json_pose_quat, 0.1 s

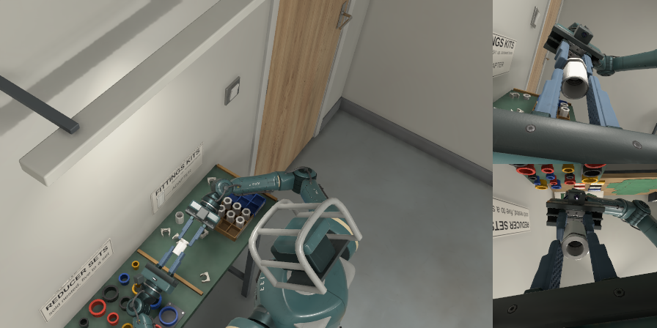R 444 -19 215, 0 94 -35, -98 -7 -20, 30. L 443 31 201, 0 -94 34, -99 4 10, 29. Base. Camera -111 683 1764, 29 -55 -78, -83 -55 8
{"right": {"position": [0.444, -0.019, 0.215], "rotation": [0.445, -0.637, 0.517, 0.360], "gripper": 0.030}, "left": {"position": [0.443, 0.031, 0.201], "rotation": [0.610, 0.427, -0.385, 0.545], "gripper": 0.029}, "base": [0.000, 0.000, 0.000]}

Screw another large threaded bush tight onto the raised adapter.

{"right": {"rotation": [0.421, -0.601, 0.557, 0.389], "gripper": 0.025}, "left": {"position": [0.444, 0.031, 0.201], "rotation": [0.573, 0.400, -0.412, 0.584], "gripper": 0.024}}
